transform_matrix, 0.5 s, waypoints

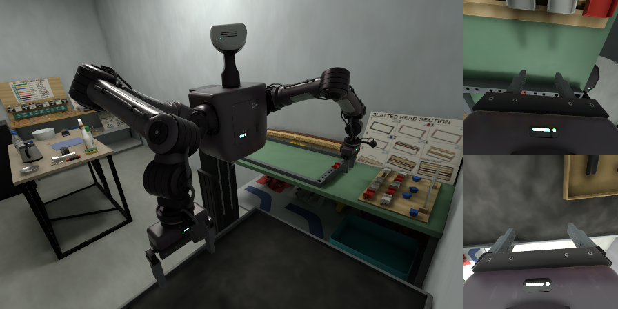R 388 -476 1042, 0 0 -100, 0 -100 0, 110. L 363 450 876, -1 0 -100, 1 -100 0, 60. Base. Camera 732 -625 1441, -69 60 -40, 68 72 -9
right matrix: 1.000 0.000 -0.003 0.388 0.000 -1.000 0.001 -0.476 -0.003 -0.001 -1.000 1.042; gripper: 0.110
left matrix: 1.000 0.010 -0.005 0.363 0.010 -1.000 -0.003 0.450 -0.005 0.003 -1.000 0.876; gripper: 0.060
base: 0.000 0.000 0.000

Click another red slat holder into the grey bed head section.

right matrix: 1.000 0.000 -0.001 0.388 0.000 -1.000 0.001 -0.477 -0.001 -0.001 -1.000 1.042
left matrix: 1.000 0.013 -0.004 0.492 0.013 -1.000 -0.003 0.357 -0.004 0.003 -1.000 0.867
base: 0.000 0.000 -0.001
